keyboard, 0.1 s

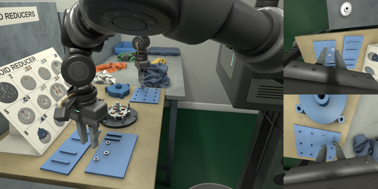R -4 393 1000, 0 100 0, -25 0 97, 27. L -143 339 418, 0 100 0, -89 0 46, 26. Base. Camera 1306, 0 43 90, 100 0 0

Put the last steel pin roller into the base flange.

R> w1
